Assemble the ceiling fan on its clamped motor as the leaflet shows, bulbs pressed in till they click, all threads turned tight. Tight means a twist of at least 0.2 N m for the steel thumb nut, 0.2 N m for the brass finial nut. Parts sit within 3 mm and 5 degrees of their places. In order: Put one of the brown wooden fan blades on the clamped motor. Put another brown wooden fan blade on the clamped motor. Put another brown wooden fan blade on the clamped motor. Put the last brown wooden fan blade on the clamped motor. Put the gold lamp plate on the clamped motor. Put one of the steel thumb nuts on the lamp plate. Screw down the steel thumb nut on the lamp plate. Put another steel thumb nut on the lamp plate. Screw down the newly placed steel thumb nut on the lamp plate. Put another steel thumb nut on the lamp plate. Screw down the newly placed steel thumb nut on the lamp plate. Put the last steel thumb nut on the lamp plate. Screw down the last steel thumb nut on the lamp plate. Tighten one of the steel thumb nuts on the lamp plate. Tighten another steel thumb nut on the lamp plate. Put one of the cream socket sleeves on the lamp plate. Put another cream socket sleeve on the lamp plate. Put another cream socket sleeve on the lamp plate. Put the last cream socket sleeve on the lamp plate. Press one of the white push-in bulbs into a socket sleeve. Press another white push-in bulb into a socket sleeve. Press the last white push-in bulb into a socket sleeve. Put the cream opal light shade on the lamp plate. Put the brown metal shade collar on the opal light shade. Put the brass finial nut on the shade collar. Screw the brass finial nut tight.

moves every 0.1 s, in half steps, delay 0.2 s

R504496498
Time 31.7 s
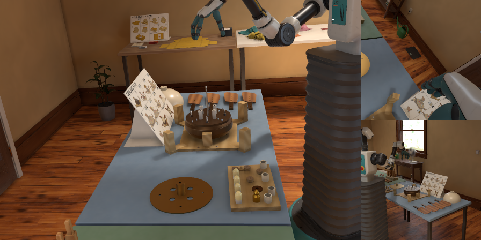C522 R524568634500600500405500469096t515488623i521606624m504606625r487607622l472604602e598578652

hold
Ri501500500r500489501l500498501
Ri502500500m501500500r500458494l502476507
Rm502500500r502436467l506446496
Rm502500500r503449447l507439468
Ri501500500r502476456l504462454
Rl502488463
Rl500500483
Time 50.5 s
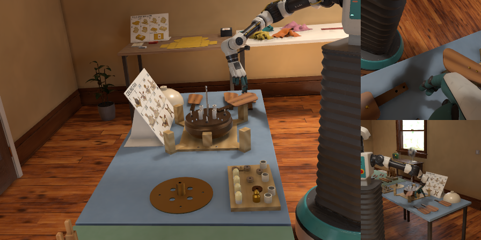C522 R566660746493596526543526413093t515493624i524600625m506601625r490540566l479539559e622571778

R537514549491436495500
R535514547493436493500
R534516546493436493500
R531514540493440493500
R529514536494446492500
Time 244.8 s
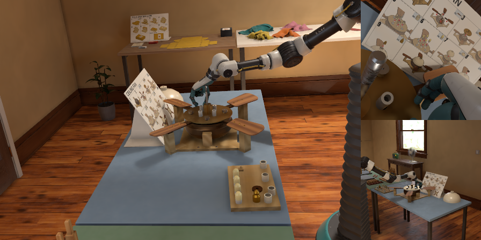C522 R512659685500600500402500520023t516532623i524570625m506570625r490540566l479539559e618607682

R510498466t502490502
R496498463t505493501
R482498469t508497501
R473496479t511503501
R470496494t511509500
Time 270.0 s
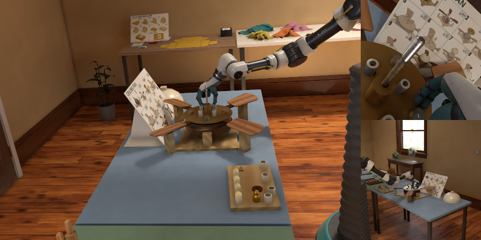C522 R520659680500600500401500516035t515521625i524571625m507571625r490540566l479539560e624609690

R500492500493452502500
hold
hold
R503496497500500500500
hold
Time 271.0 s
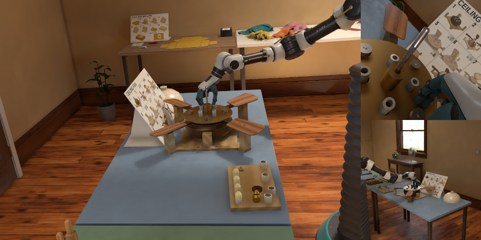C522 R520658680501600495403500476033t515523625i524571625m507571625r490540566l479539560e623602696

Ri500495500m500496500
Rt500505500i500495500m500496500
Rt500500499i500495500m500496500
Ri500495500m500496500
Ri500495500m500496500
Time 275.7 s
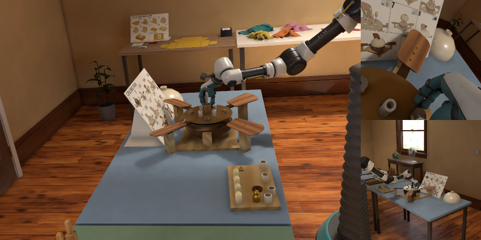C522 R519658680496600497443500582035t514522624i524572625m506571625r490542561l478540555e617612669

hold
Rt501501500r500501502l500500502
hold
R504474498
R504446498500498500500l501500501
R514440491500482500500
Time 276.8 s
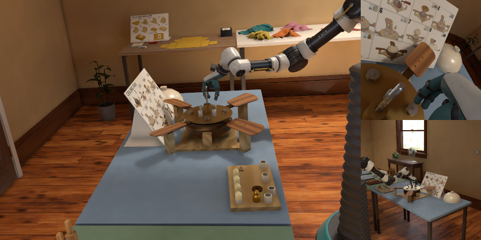C522 R525647675497600498423499564032t515524625i524571626m506571625r490540566l479539559e622612681

R522478480500470500500
R510488490499486499500
hold
R501498499
hold
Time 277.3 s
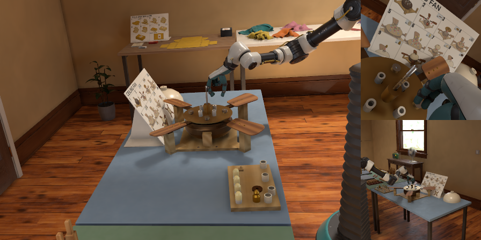C522 R531643670499600498408499540032t515524624i524571626m506571625r490540566l479539559e627607695

hold
B500498501
B498494503
B497489506
B495483509
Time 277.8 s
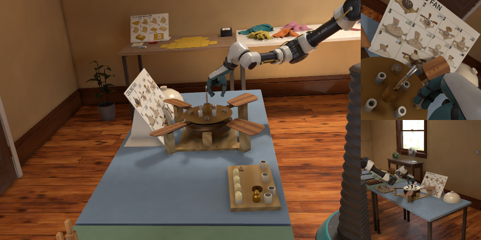C522 R530643669499600498408500540032t515524624i524571626m506571625r490540566l479539559e627607696

B494478511
B493473513
B492469516
B491466518
B490462520
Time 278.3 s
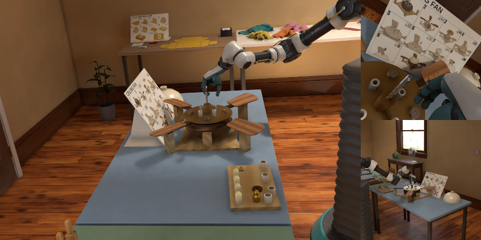C522 R524643673499600498407500536032t515524624i524571626m506571625r490540566l479539559e620607702

B490459521
B489457522
B488456522
B488456522
B489455523
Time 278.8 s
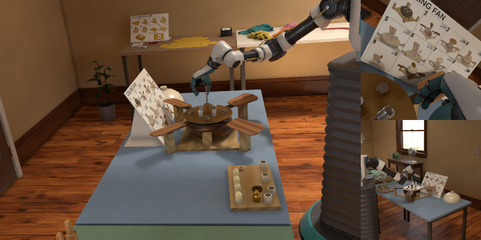C522 R511643678499600498404500529032t515524624i524571626m506571625r490540566l479539559e606607714

B489457522
B489458522
B490461520
B491463519
B491467517
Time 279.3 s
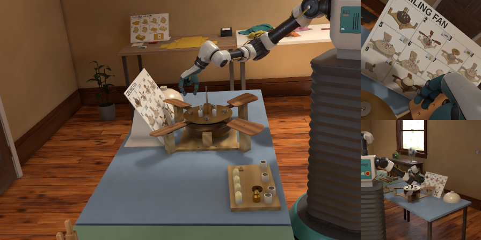C522 R497643683499600498402500521032t515524624i524571626m506571625r490540566l479539559e589607726

B492471515
B494476512
B495481510
B496485508
B498491505
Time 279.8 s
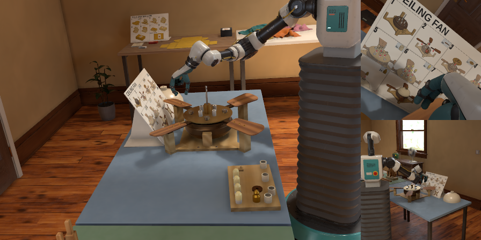C522 R487643686500600498401500516032t515524624i524571626m506571625r490540566l479539559e575607734

hold
hold
hold
hold
hold
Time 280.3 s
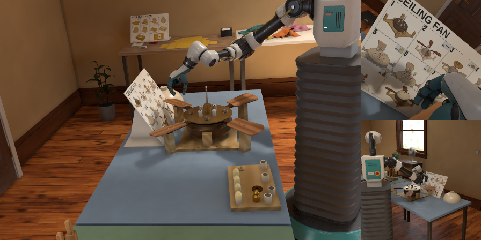C522 R485643686499600498401500515032t515524624i524571626m506571625r490540566l479539559e572607736

hold
hold
hold
R506492497500498500500
R512478490500486500500
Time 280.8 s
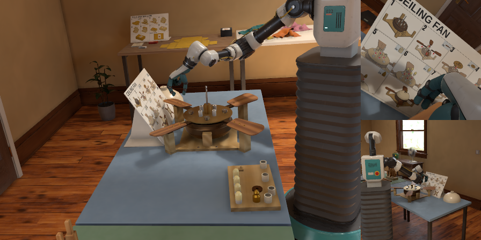C522 R485643686500600498401500515032t515524624i524571626m506571625r490540566l479539559e572607736

R523462478503472500500
R536450457503456500500
R542450435501446499500
R546456414501442496500
R547464401503440494500
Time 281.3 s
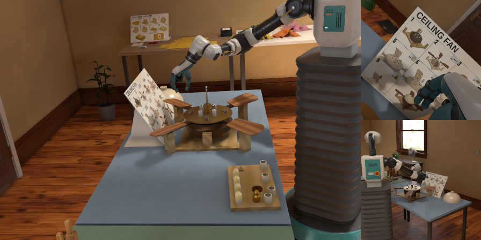C522 R490636680500600499400500491032t515524624i524571626m506571625r490540566l479539559e570602741

R548478394503438494500
R551488400503436494500
R554496414503436497500
R556500429503438497500
R558508448503438497500
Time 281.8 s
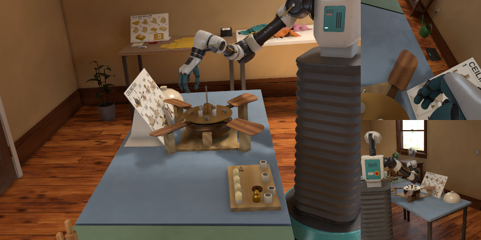C522 R503630655504600503420505440032t515524624i524571626m506571625r490540566l479539559e570609726

R560512463501438499500
R562518481500436500500
R559520496499438501500
R555524511499438504500
R554524521497438506500
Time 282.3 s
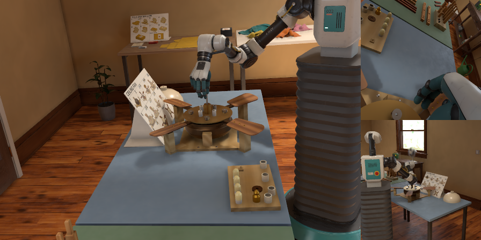C522 R517634645502600507464507407032t515524624i524571626m506571625r490540566l479539559e572613719

R555528533494438506500
R553530540492438506500
R549534544490438504500
R546540547490442504500
R538550541490452502500
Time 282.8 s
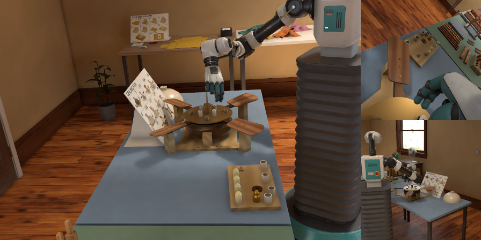C522 R530641651493600502519503402032t515524624i524571626m506571625r490540566l479539559e571606736

R528558532493464502500
R516560518494480500500
R509552505
R503532500
hold
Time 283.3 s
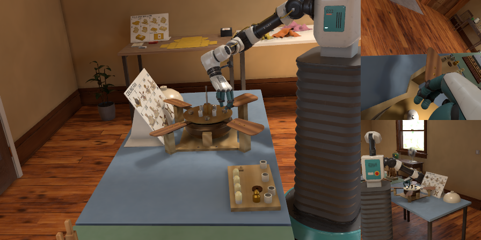C522 R538656659492599492550497413032t515524624i524571626m506571625r490540566l479539559e573600747

hold
hold
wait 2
R499498499
hold
hold
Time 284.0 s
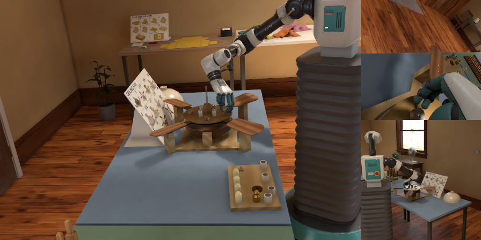C522 R538658659492599492550497413032t515524624i524571626m506571625r490540566l479539559e575604745

hold
Rt500505500i500493500m500495500
hold
Rt500505500i500493500m500495500
Rt500505500i500493500m500495500
Rt500504500i500493500m500495500
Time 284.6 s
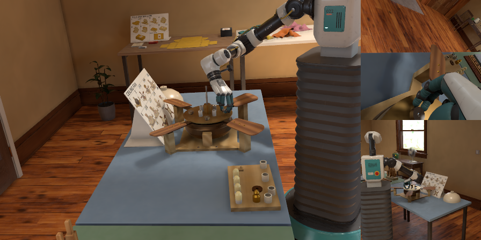C522 R537659659492599492550497413023t515528625i524565626m506566625r490540566l479539559e575604745

Rt500501500i499497499m500499500
Rt501512496i498493497m500495497r500500499l500500499
Rt502524491i497488495m500490495r500500497l501500497
Rt503531487i497484494m499486494
Ri497484494m499486494r500500497l501501497
R501496499501510501500i497483494m499485494r500500497l501501497
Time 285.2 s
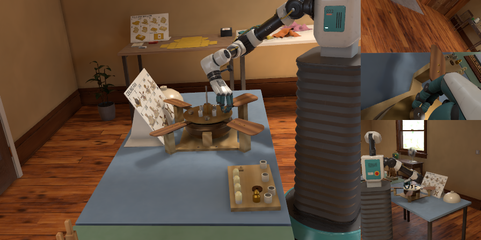C522 R537659659493599492550497413016t516531624i524561626m507563625r490540564l479539558e575604745

R501496499501528501500
R500496497500542500500r500500497l500500498
R500496497500546500500
R500496497500548500500t506529488m499484493r500501497l500500498
R498496496500548503500
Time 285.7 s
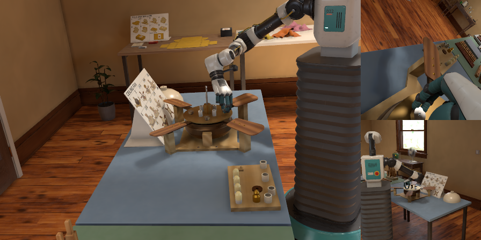C522 R538659659492599495531497405016t513531624i524560626m506564625r490540560l479540554e575602749

R498496496500548503500
R498496496499548501500t509529488i497486494r499501498l500501499
R498494496500542500500
R497494497501530501500
R497496497501522501500t513529488m500483492r500501499l500501499
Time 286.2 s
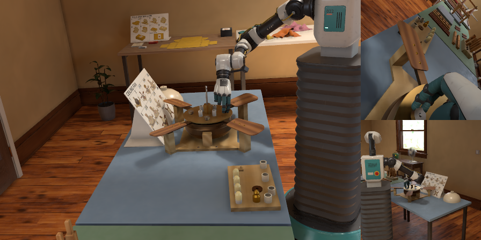C522 R538659659490599498490497401014t509532623i524558625m506564625r490541557l479540552e580603754

R497496497500518503500
R496494499500518503500
R496494499501518501500t514530488r500501500
R497496497501518501500
R497496497501518501500t515530488
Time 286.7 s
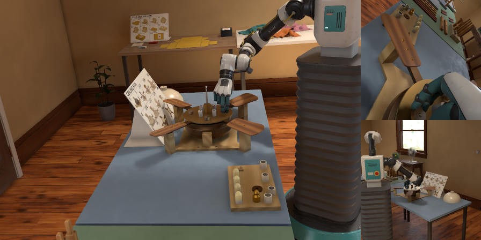C522 R538659659490599500473497404014t509532623i525558625m506564625r490542556l478542551e585609753

R496494499501518501500
R496494499501518501500t516530487
R496496499501518501500
R496496499501518501500
R496496499501518501500t517530487
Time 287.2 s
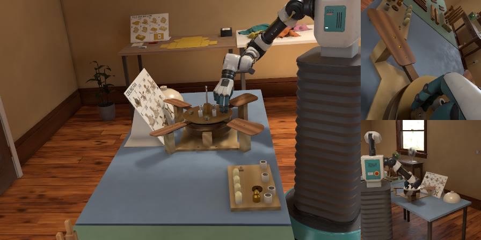C522 R538659659490599502459498409014t510532624i525558625m507564625r490543556l478542551e589614751

R501498499500494500500
hold
hold
hold
hold
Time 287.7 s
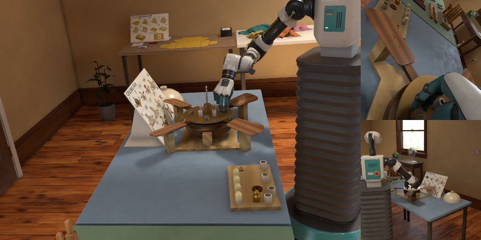C522 R538659659490599502459497409015t512531624i525558625m506564625r490543556l478542551e590615750

Rt509516495i498493497m499491496
Rt501500500i500500501m500499500
Rt500498500i500502500m500502500
Rt501496500i500504500m500504500
Rt502492499i501511499m500508499r500499502l500499501
Rt503492500i500512500m500508500r500498504l501497503
Rt502496500i499509500m500502500r500499503l501498505
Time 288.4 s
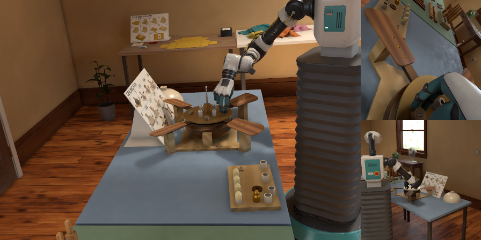C522 R538659659490599502458498409020t512529624i525561625m506567626r490543556l478542551e590615750

Ri498502500m500498500r500499506
R500484494l500500502
R497460489501498499500r500499505l500501503
R482448472503492497500r500500502
R463450449506484494500r500500502l500500503
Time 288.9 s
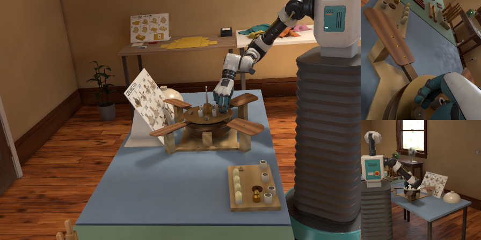C522 R538658658490599502458498409034t514523624i524571625m506571625r490541563l479539556e590615750

R446458432508476491500
R430462431510468490500
R416466443507464490500
R409474477504462490500
R407486514500464492500
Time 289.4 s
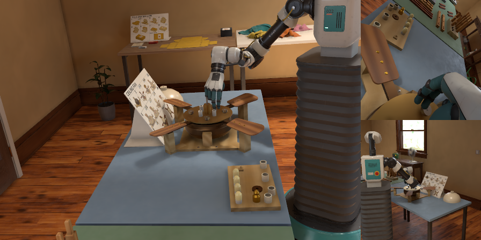C522 R527647647495600506473505404033t514523624i524571625m506571625r490541566l478539559e580619729

R412500549494464492500
R424514577491466492500
R441528585491470495500
R461538576493476496500
R480546550494484497500
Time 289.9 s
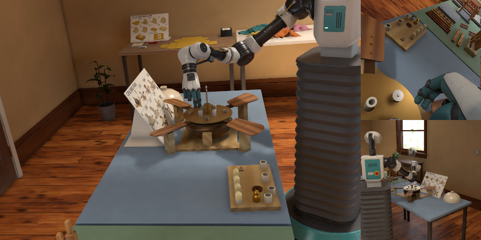C522 R504646652503600505507504400033t514523624i524571625m506571625r490541566l478539559e566607714

R495548523
R503540506
hold
R503500500
hold
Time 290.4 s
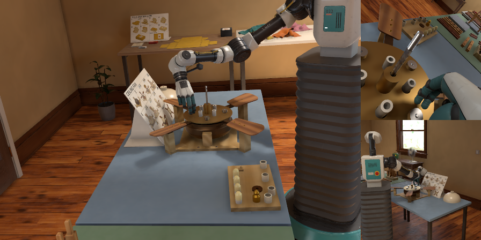C522 R498658663505600501519500402033t514523624i524571625m506571625r490541566l478539559e563603712

hold
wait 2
R506496500
hold
hold
R504494501
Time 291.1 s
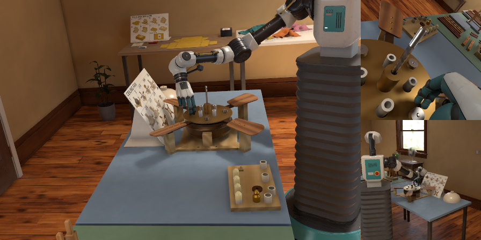C522 R498658663505600501519500402033t514523624i524571625m506571625r490541566l478539559e563604711

hold
Rt501504500i500496500m500495500
hold
Rm500495500
Rt500503501i500496501m500495500
Rm500495500
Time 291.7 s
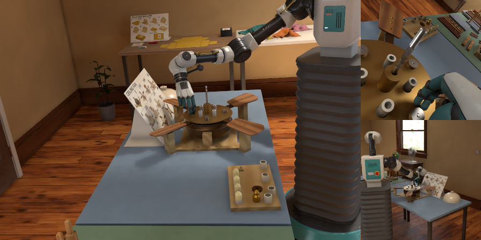C522 R498658663505600501519500402027t515525624i524568625m506567625r490541566l478539559e563604712

Rt500504500i500495500m500495500
Rt500499500i500493500m500499500
Ri500493499
Rt500508498i500497499m500496498
Rt502520494i499494497m500491496r500500498l501500498
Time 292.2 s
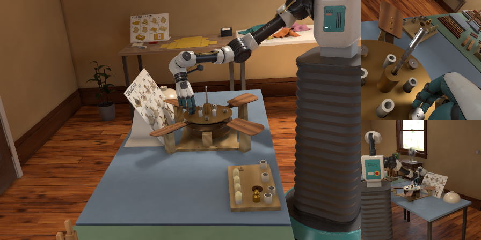C522 R498658663505600501519500402021t515527625i524563626m506563626r490541566l478539559e563604712

Rt503527491i498490496m499488495r500500497
Rt503524492l501501497
R504496501500502500500r500500497
R504496501500518500500i498489496r500500497l500500498
R504496501500536500500t504526491i497487495m500488495l500500498
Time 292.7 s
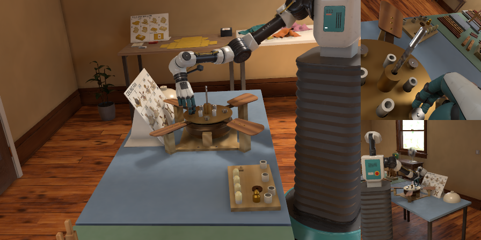C522 R498658663505600501519500402017t515529624i524561625m506561625r490541564l479540557e563604712

R504496501500546500500t504529489i497486495m500486494r500500497l500500498
R503496500500548500500t506531488i497486495m500485493l500501498
R503496500500548500500m499484492r500501497l500501498
R500494500500548500500i498488495m499483492l500501498
R500494500500548500500
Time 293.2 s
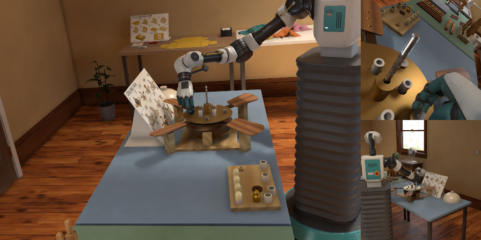C522 R499658663506600500490500401016t513530624i523559625m506562626r490540560l479540554e567607723

R499496501500548503500t509530488r499501498l500501498
R499496501500548503500
R499494501501548501500
R497494503500538500500t512529488i498491496m498480490r500501499
R497494503500526500500
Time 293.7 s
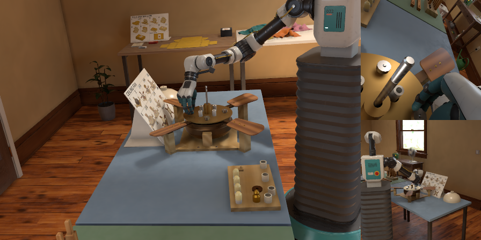C522 R499658662505600497450500413015t510531624i524557624m507564626r490542556l478542551e572610733

R497496503501518501500
R499494501501516501500
R499494501501516501500t513529488i497490496m502482491
R497494500501518501500
R503496500500500500500
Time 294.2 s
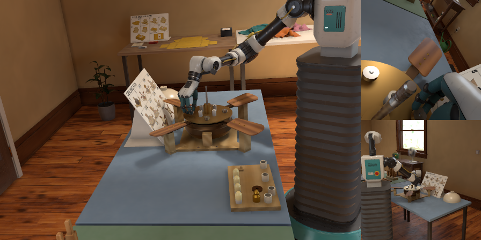C522 R499658663504600496432500427014t510532623i524558624m503563625r490543556l478542550e575612734

hold
Rt515528488i497489496m501481491
hold
hold
Rt513527489i497488495
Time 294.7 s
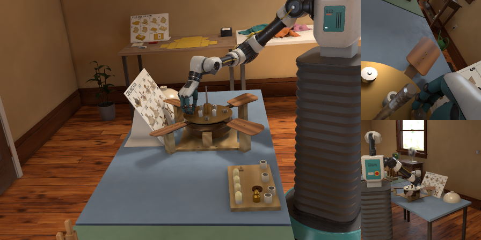C522 R499658663504600496430500428014t511532623i524559625m506564625r490543556l478542550e575612734

Rt506514496i498494498m499490496
Rt499500500i499500500m499500500
Rt500498500i500502500m500502500
Rt501496500i500505500m500504500
Rt503492500i500510500m501507499r500499502l500499502
Rt503493500i500511500m500507499r500499503l500499503
Rt503496500i499507500m500504499r500498507l501498506
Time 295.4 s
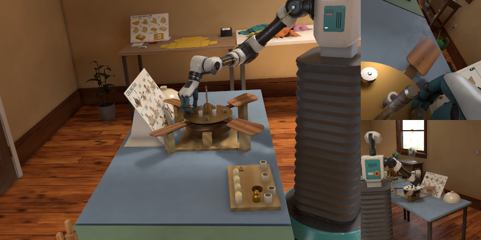C522 R499658663504600496430500428022t511528624i525563625m506568626r490543556l478542550e575612734

Ri499502500m500499500l500499503
R503480497r500499503l501498504
R503454494500498500500t501501501r500500502l501499503
R511442469504482501500r500500502l501499503
R524450429506462503500r500500502
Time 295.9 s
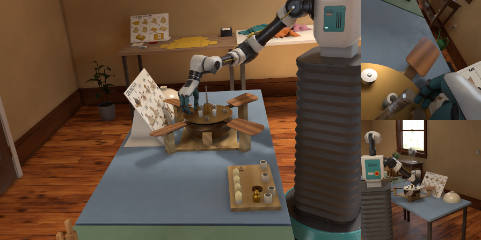C522 R499656662504600496430500429033t515523624i524571625m506571625r490540563l478539557e575612734

R538468396509448503500r500500502l500500502
R548482383510442504500l500500501
R555496381511442505500
R561504387510446507500
R568510394509450508500
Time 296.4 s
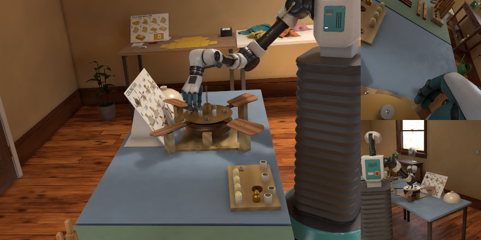C522 R507648641502600503462504408032t515524625i524571625m506570625r490540566l479539560e573616715

R575514400506452508500
R581518403504454510500
R584520406502456510500
R585524410499456510500
R588524413497452509500
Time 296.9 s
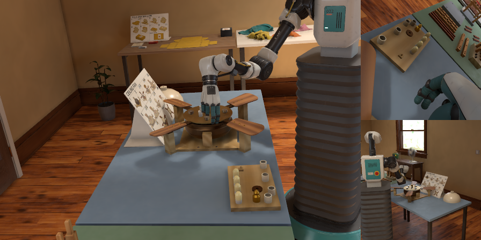C522 R525652614492599509505509401032t515524625i524571625m506571625r490540566l479539560e583620684

R590524414495450509500
R587524414492448509500
R586526416487446507500
R586526416486444506500
R579524423487446505500
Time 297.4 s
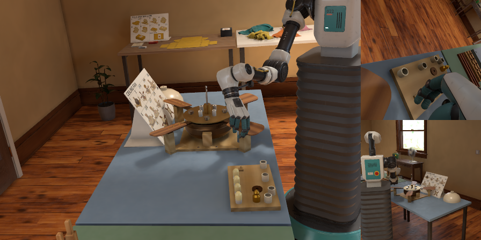C522 R546659590482598498547507412032t515524625i524571625m506571625r490540566l479539560e596620666

R570524432487452502500
R552526451489464500500
R535532469492476500500
R518524487497488500500
R510510496
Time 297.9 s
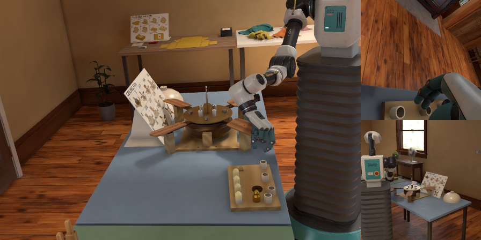C522 R563667572484597481578501438032t515524625i524571625m506571625r490540566l479539560e602613654

hold
R501496501
Rt500498500i500501500m500501500
R501514501499500501500
R501538501
R500552503
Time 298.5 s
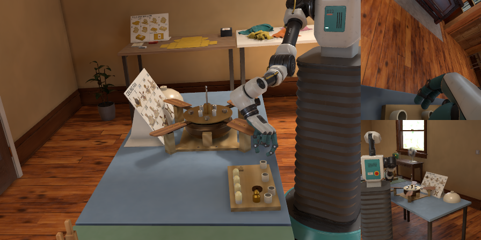C522 R565670571485597480580500440032t515523625i524571625m506571625r490540566l479539560e601611652

R500546500
R501532501
hold
hold
hold
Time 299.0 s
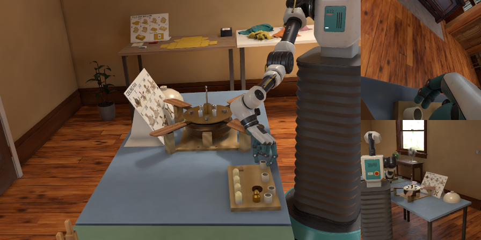C522 R564681571485597479580500441035t515522625i524572625m506571625r490540566l479539560e598606649

hold
hold
hold
R503498503
hold
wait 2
